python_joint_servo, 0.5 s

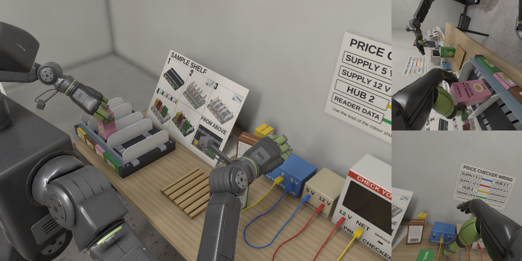R joints -13 61 23 130 -145 46 -119, 482 -369 263, 64 26 -73, 76 -35 54, 96, tips 15 -12 123, 21 106 124, 4 106 125, -13 107 122, -28 104 102. L joints 75 79 -83 126 99 -36 -76, 424 203 171, 63 -11 -77, 19 98 2, 46, tips 15 -12 124, 24 -73 125, 7 -73 125, -10 -43 55, -22 -42 51. Torso joints 469. Base. Camera -190 -676 887, 63 49 -61, 62 -79 0
right.servo_j([-0.227, 1.067, 0.405, 2.262, -2.531, 0.810, -2.076])
right.gripper.move(0.096)
right.move_thumb(0.015, -0.012, 0.123)
right.move_index(0.021, 0.106, 0.124)
right.move_middle(0.004, 0.106, 0.125)
right.move_ring(-0.013, 0.107, 0.122)
right.move_little(-0.028, 0.104, 0.102)
left.servo_j([1.307, 1.375, -1.449, 2.205, 1.734, -0.622, -1.330])
left.gripper.move(0.046)
left.move_thumb(0.015, -0.012, 0.124)
left.move_index(0.024, -0.073, 0.125)
left.move_middle(0.007, -0.073, 0.125)
left.move_ring(-0.010, -0.043, 0.055)
left.move_little(-0.022, -0.042, 0.051)
torso.move(0.469)
base.move(0.000, 0.000, 0.000)

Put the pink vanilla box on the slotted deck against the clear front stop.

left.servo_j([1.215, 1.354, -1.493, 2.173, 1.680, -0.526, -1.367])
left.gripper.move(0.031)
left.move_thumb(0.016, -0.032, 0.121)
left.move_index(0.023, -0.062, 0.123)
left.move_middle(0.006, -0.063, 0.122)
left.move_little(-0.021, -0.041, 0.052)
